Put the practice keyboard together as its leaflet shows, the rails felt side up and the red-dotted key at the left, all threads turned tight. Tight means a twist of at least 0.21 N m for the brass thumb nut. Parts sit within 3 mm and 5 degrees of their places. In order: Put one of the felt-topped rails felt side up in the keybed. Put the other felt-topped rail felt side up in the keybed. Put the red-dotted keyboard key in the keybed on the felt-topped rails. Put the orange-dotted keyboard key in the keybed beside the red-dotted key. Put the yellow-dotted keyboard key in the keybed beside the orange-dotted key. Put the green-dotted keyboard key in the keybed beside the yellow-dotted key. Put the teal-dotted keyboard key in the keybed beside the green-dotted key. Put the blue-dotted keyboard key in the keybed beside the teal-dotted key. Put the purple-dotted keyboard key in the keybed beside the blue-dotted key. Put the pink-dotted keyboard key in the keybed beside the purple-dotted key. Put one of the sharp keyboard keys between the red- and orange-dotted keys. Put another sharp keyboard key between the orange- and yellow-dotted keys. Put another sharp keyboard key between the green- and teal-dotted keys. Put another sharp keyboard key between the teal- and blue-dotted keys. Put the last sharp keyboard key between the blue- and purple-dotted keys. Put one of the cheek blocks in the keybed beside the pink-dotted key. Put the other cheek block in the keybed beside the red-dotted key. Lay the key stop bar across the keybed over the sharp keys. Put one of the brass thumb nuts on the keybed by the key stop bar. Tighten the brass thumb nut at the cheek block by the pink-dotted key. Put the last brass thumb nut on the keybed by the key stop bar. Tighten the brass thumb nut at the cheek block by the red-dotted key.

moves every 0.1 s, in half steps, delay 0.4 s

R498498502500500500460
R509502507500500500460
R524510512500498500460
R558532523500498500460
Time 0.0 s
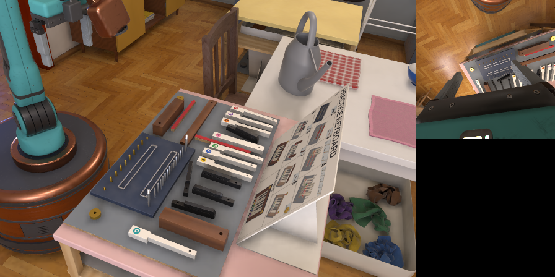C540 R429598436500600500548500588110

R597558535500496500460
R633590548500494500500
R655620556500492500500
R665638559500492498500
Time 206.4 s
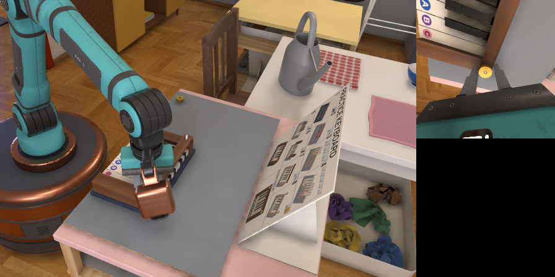C540 R477664395500600500589500545036

R498498502500364500500
R498496502500364500500
R500496502500366500500
R500496502502366500500
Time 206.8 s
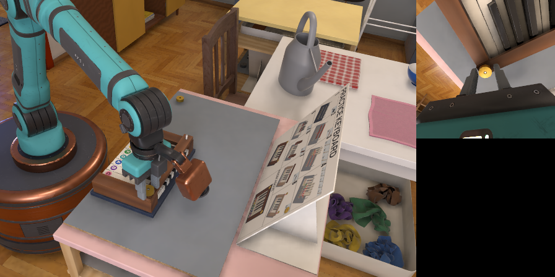C540 R477664395500600500532500595036

R500498502502366500500
R498498502502372500500
R498498502500408500500
R498496502500450500500
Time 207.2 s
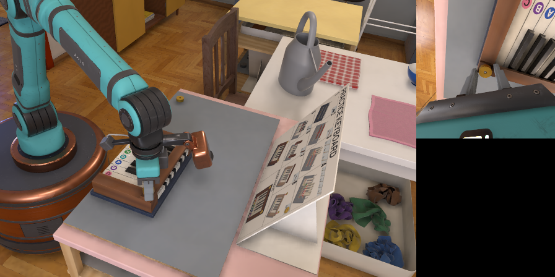C540 R477664395500600499465501593036

hold
hold
hold
hold
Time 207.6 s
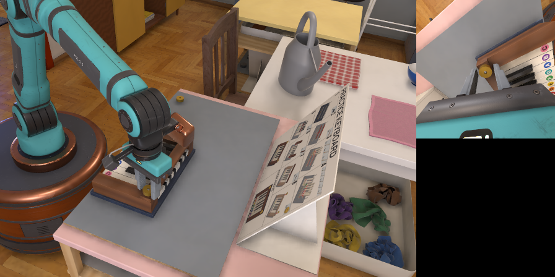C540 R477664395500600500418500558036

R500498502500500500464
hold
hold
hold
R498498502500526500500
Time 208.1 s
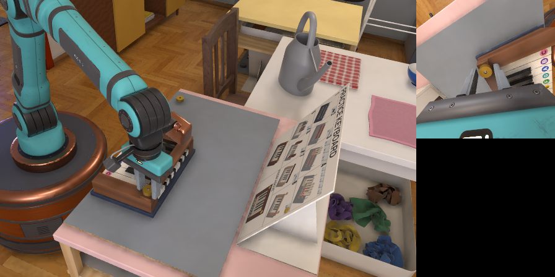C540 R477664395500600500418500557033

R498498502500570500500
R498498502500612500500
R498498502500636500500
R498498502500642500500
R498498502500644500500
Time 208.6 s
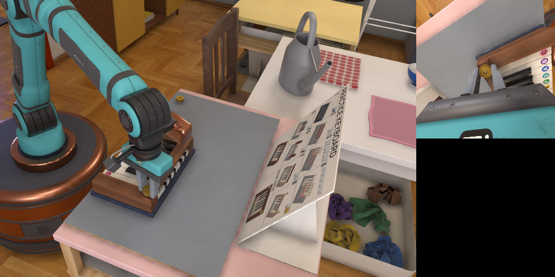C540 R477664395500600500421500562025

R498498502500644500500
R498498502500644500500
R499498504500644500500
R499498504500644500500
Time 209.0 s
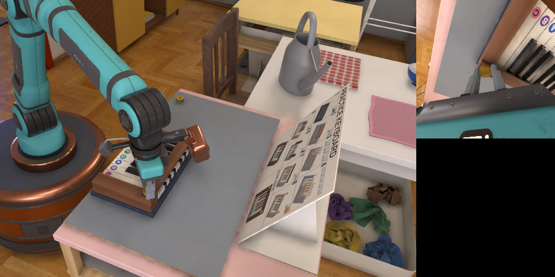C540 R477664395500600500486500599025

R499498504500644500500
R499498504500644500500
R499498504500644500500
R499498504500644500500
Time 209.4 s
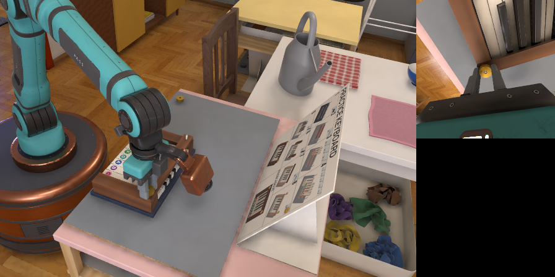C540 R477664395501600500564500577025

R499498504502644500500
R499498504502644500500
R501498504502644500500
R501498504500644500500
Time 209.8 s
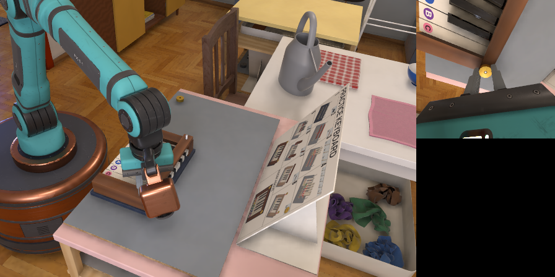C540 R477664394500600499600500494025

R501498504500644500500
R501498504500644500500
R501498504502618500500
R500498502502574500500
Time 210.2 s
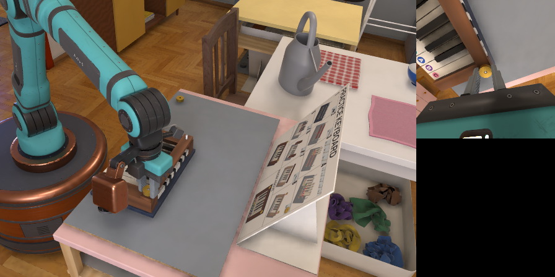C540 R477664395500600500562499422025

hold
R500498502500510500500
hold
hold
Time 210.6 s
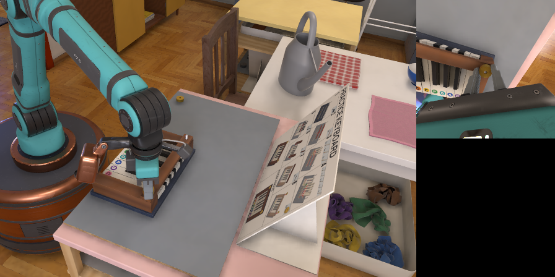C540 R477664395500600499501499400025

R501498504500502500513
hold
R498496502
hold
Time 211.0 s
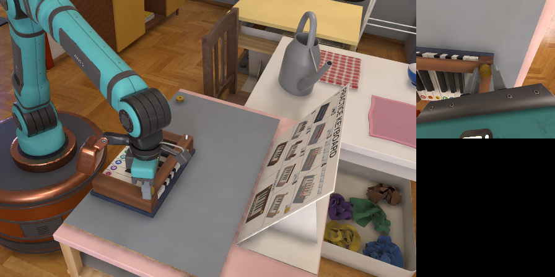C540 R477664395500600500494500400027

hold
hold
R500494502
R500486502
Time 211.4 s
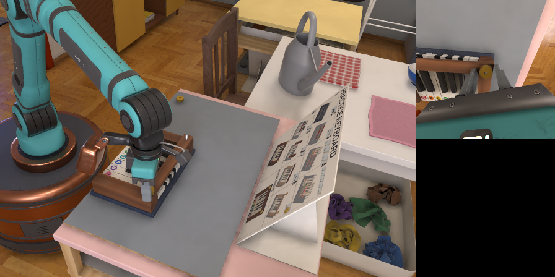C540 R477664395500600500493500400038

R501476504
R499472504
R499470508500496500500
R501476522500482500500
R503480542500462500500
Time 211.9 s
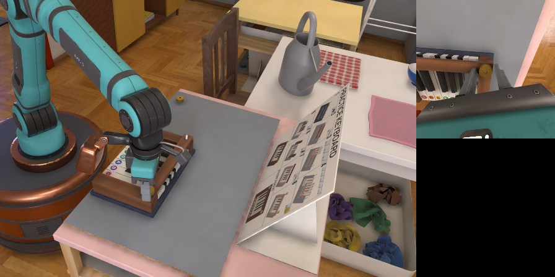C540 R477663395500600500493500400038

R506482576500432500500
R509480606500404500500
R513478634500380500500
R513478646500366500500
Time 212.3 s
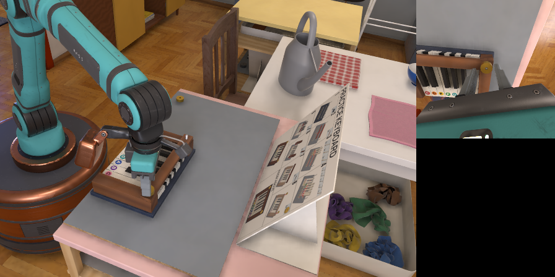C540 R477659396500600500498500400038

R514478652500360498500
R512480654500358498500
R512482654500358498500
R512486654500358500500
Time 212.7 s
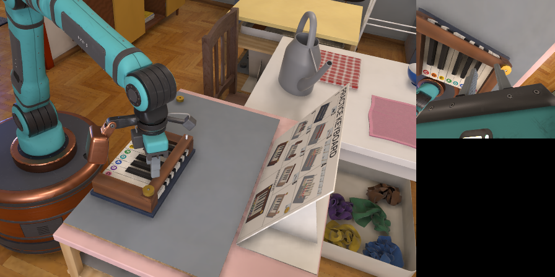C540 R479656416500600500559500420038

R514490654500358500500
R514494654502358500500
R514498652502358500500
R514502652502360500500
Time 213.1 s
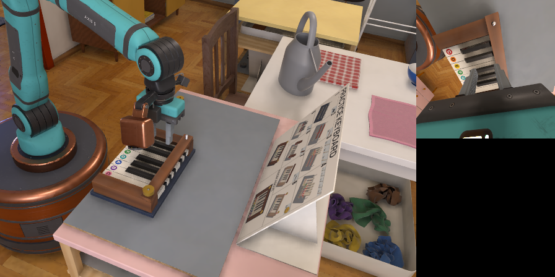C540 R481654442500600499599500489038

R514506652502360500500
R514508652502360500500
R512514652502358500500
R512516652502358500500
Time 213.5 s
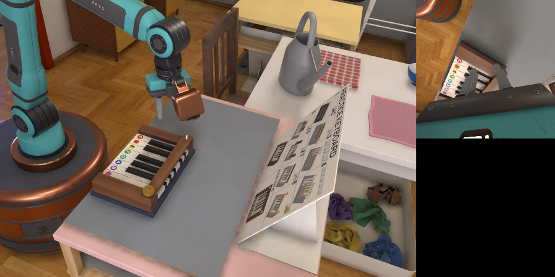C540 R484653464500600499582501558038

R512518650502362500500
R513522644502368500500
R511540622502386500500
R507558596504410499500
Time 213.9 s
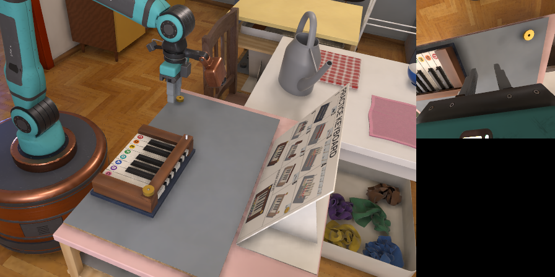C540 R486655489499600499514501599038

R506562562504442499500
R501552534502468500500
R500532514502488500500
R499520504
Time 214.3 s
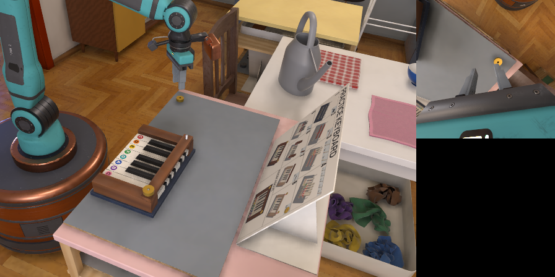C540 R488660512500600498443501582038

hold
hold
hold
hold
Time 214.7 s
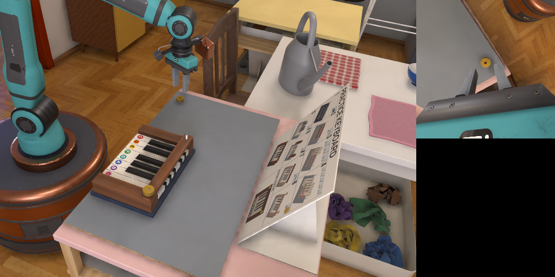C540 R489669518500600499428500569038

hold
R498498498
R497498496
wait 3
R498510498
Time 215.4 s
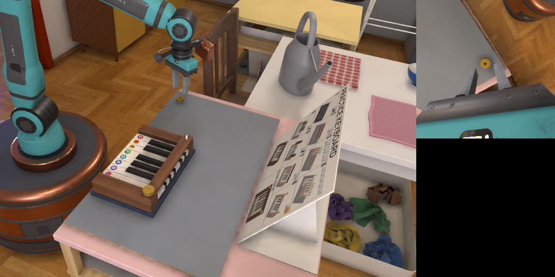C540 R489670518500600500428500569038

R498526498
R498542498
R498548500
R498542500
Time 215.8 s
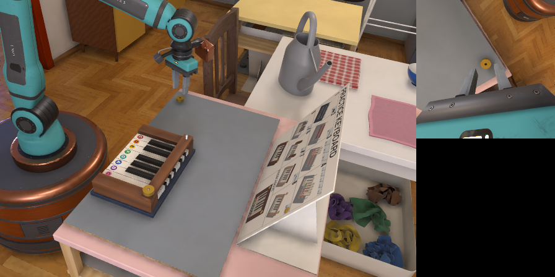C540 R489670517500600500428500569038

R498530500
R498516500
hold
hold
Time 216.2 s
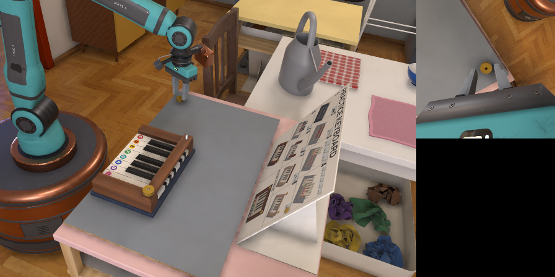C540 R489678517500600500428500570038

hold
R498498498500500500462
hold
hold
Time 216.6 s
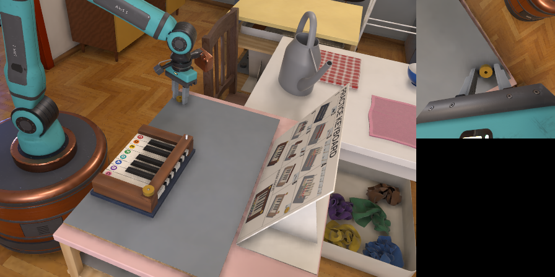C540 R489680517500600500428500569038

hold
R498494500
R498482498
R499464494500496500500
R502432471500484500500
R505402444500466500500
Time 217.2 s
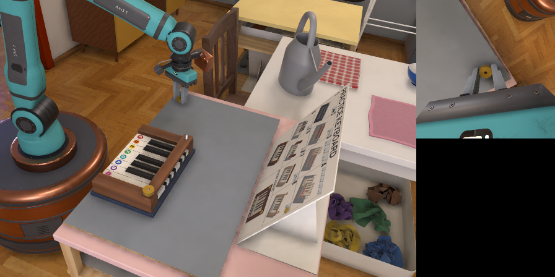C540 R489680517500600500428500569027

R509372403500444500500
R512362371500424500500
R514390350500412500500
R517432339498408500500
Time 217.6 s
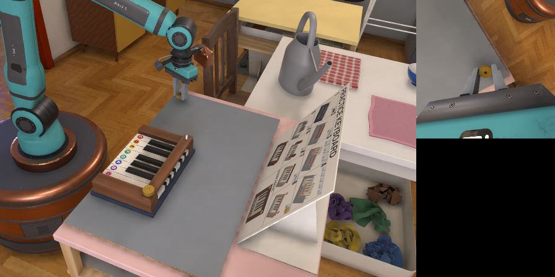C540 R490669512500600500421500561027

R519474337498406500500
R519496337498406500500
R519510337498406500500
R517520339498408500500
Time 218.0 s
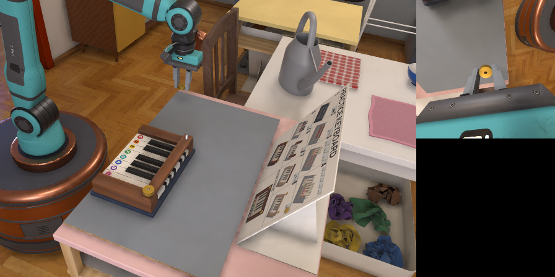C540 R492652491501600501402500522027

R515524354498416500500
R513526376498428500500
R507526416496450501500
R504528451496472501500
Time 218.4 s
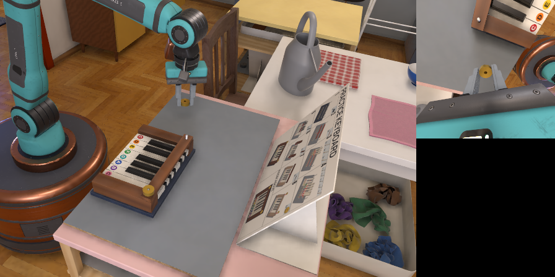C540 R495653465500600501405501468027

R501522482498488500500
R501516494
hold
R498502500
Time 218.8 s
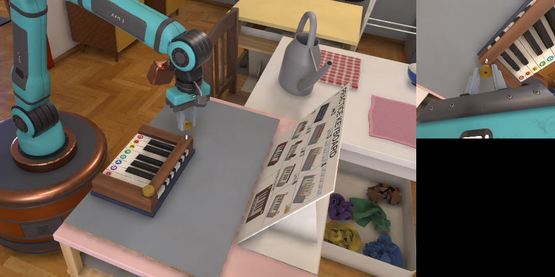C540 R497658447500600500421500438027

hold
hold
hold
hold
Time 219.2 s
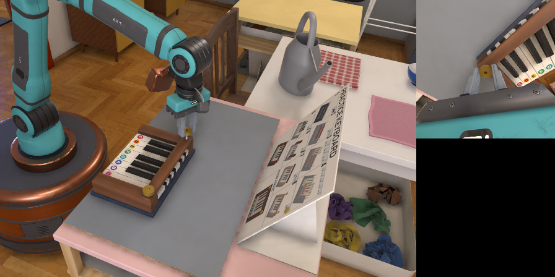C540 R497660447500600500422500437027

hold
R498496502
R499496504
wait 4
R500500500
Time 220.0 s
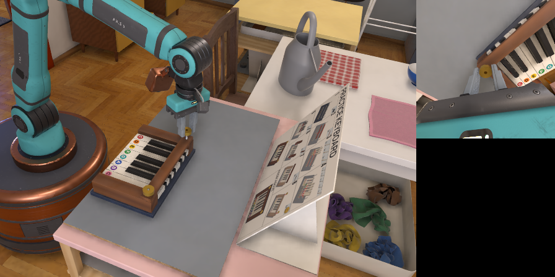C540 R497660447500600500422500437027

R500502500
R500506500
R498508500
R498510502
R498510502
R498510502
R498510500
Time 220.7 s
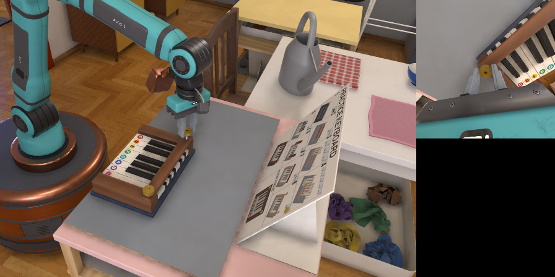C540 R497661447500600500422500437027

R498508500
hold
R498498500
hold
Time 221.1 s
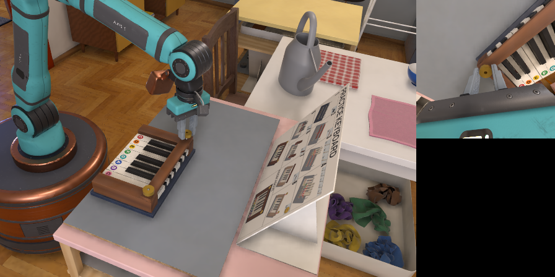C540 R497663447500600500422500437027

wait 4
R498498502500544500500
R498498502500590500500
R498498502500628500500
R498498502500638500500
R498498500500640500500
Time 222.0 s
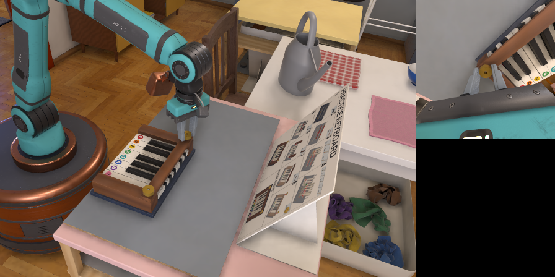C540 R497663447500600500422500438027

R498498500500640500500
R498498502500640500500
R498498502500640500500
R498498502500640500500
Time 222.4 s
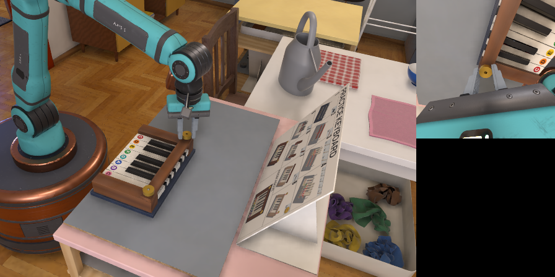C540 R497663447500600500401500512027

R498498502500640500500
R498498502500640500500
R498498502500640500500
R498498502500640500500
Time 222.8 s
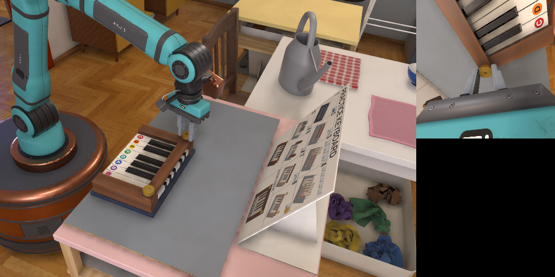C540 R497663447500600500441500581027

R498498502500640500500
R498498502500640500500
R498498502500640500500
R498498502500642500500
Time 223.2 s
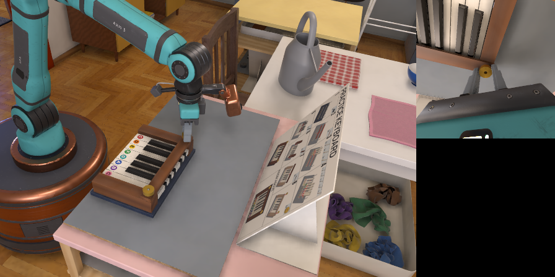C540 R497663447500600500508500600027

R498498502500642500500
R500498502500640500500
R500498502500640500500
R500498502500640500500
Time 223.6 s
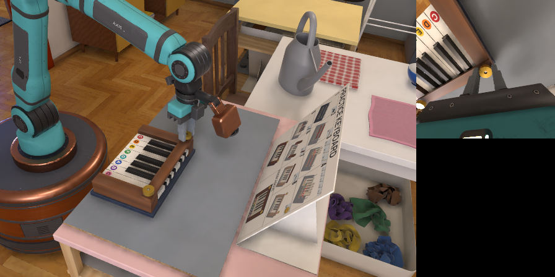C540 R497663447500600500584500555027

R498498502500640500500
R498498500500640500500
R498498500500640500500
R498498500500640500500
